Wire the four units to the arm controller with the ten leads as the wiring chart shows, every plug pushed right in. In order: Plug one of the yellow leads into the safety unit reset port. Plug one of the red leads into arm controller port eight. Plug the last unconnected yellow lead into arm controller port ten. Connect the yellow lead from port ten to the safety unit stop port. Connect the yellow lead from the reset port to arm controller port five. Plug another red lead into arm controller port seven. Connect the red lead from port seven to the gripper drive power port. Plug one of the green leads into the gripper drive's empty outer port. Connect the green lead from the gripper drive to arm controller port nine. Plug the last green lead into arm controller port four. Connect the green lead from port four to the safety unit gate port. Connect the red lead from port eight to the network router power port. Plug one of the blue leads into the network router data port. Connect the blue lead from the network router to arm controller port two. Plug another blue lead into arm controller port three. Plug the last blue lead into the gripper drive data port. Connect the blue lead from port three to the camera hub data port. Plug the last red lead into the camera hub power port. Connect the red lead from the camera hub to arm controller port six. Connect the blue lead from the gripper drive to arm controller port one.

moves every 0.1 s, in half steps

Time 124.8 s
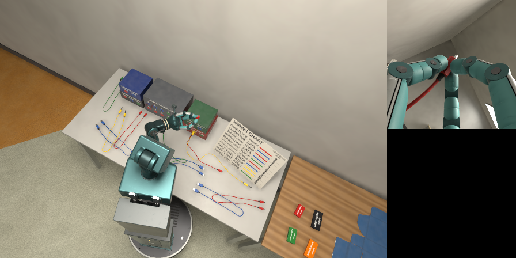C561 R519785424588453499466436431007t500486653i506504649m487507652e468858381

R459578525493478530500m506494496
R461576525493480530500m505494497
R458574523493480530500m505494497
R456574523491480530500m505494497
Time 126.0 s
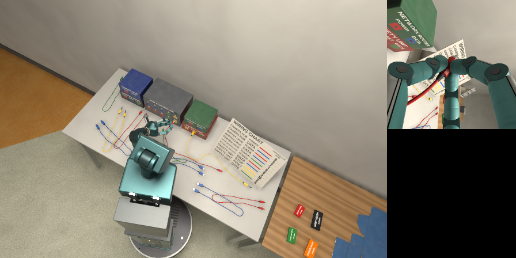C561 R485836442586520546544425450007t500486653i506504649m487507652e462861369

R433570537497480528500i501500500m504494497
R435570541499480526500m504494497
R437572545499480526500m504495497
R443574547499480526500m505494497
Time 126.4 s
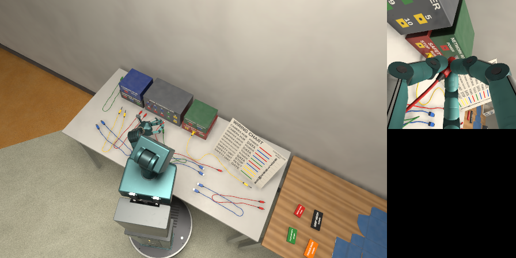C561 R472850450575535556562433458008t500486653i507504649m487507652e462862367

R449576551499480526500t501506497i499500500m505494497
R457580553499480526500m505494497
R463584553499480526500m505494497
R473584555497478526500m505494497
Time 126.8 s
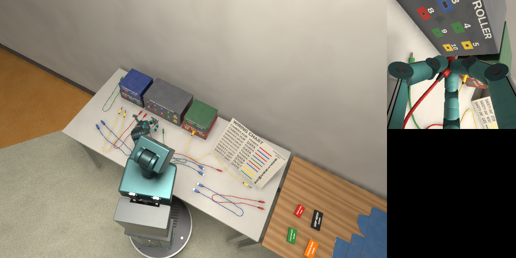C561 R461868461559549564578446469007t500486652i506504649m487507652e465863366

R485582558495476526500m505494497
R497572556496478522500m505494497
R509558550498484516500m505494497
R515546544500490508500m505494497
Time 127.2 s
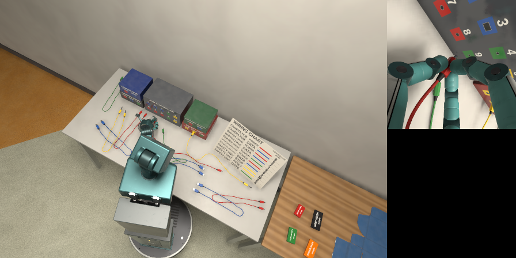C561 R460885474540560569590459483007t500486652i506503649m487507652e468862369

R519542538500496504500m505494497
R517534528m505494497
R508514514m505494497
Rt500505497i501501500m504495497
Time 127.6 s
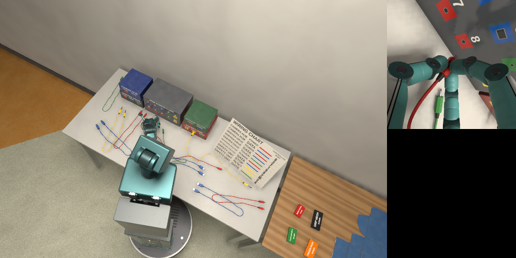C561 R462891479539560570590460484007t500486652i506503649m487507652e468861372

Rt500503498i503502501m502496498
Rm502496498
Rm503496498
R504506508m503496499
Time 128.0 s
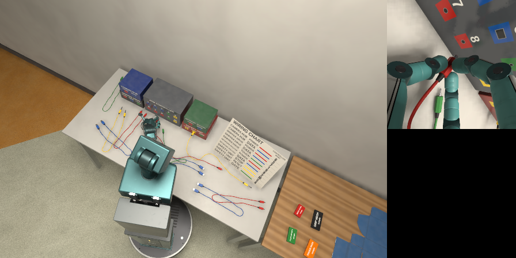C561 R462891479539560570590460484010t500486652i509505650m487508652e468861372

R510514520m503496499
R512516520m503496499
R506508512m503496498
Rm503496498
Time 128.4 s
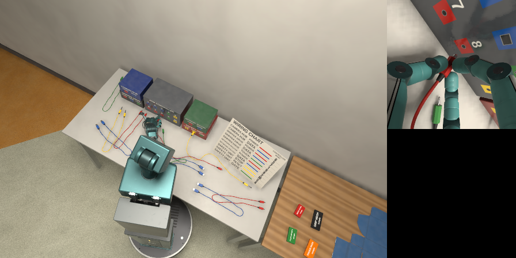C561 R464894482539560570590460484010t500486652i509505650m486508653e469860374

Rm504496498
Rm504496498
R504500506500502500500t500504499i499499500m505495497
R510500518498504500500m505495497
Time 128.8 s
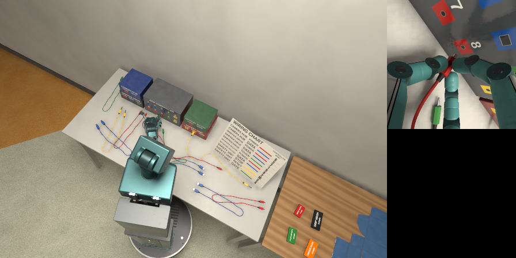C561 R464894483540560569590460483010t500486652i509505650m487508653e469860375

R515498524498506500500m505494497
R512498522m505495497
R508500514m505495497
R504498508m504495497
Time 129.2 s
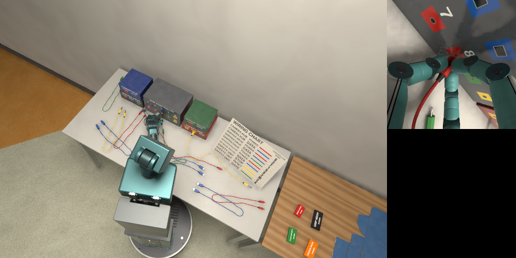C561 R467894487541561568590460481009t500486653i508504650m487508653e469859379

R504498506m504495497
R504500508m504496497
R504502508m505495497
Rt500505497i498499499m506494496
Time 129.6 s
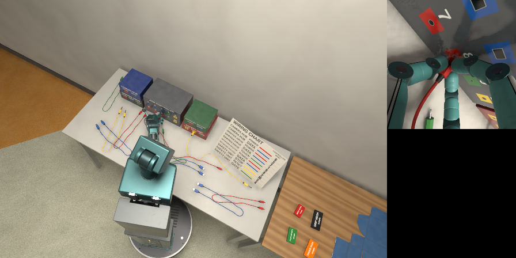C561 R467894487541561568590460482009t500486652i508504650m487508652e469858380

Rt500507497i496498498m508493496
Rt500508496i495497497m510492495
Rt500509496i495497497m511491494
R502500504m511491494
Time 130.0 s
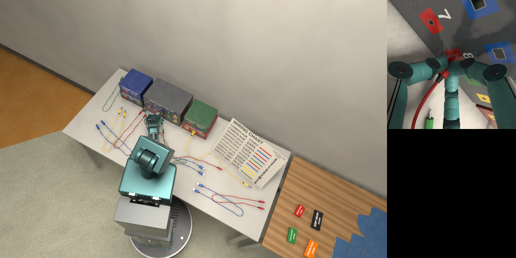C561 R467894488541561568590460482005t500486652i503502648m488507652e469858380

R502502504m510492494
R502504504m510492494
R502504502i499499499m510492494
R500504500t500504498i499500500m505496497
